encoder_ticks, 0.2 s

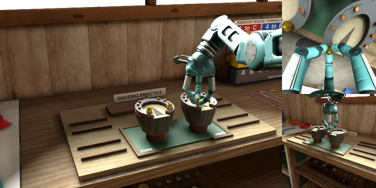R joints 9 62 37 41 -105 86, 650 -22 1036, 0 0 -100, 6 -100 0, 11, tips 0 -13 151, 12 7 151, -12 7 151. Torso joints 754. Base. Camera -138 412 1417, 89 -26 -38, -28 -96 0
2153,2756,2466,2510,853,3029,11,0,-13,151,12,7,151,-12,7,151,754,0,0,2048

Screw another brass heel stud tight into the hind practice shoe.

2152,2762,2448,2505,862,3018,8,0,7,140,-13,-6,134,14,-6,133,754,0,0,2048
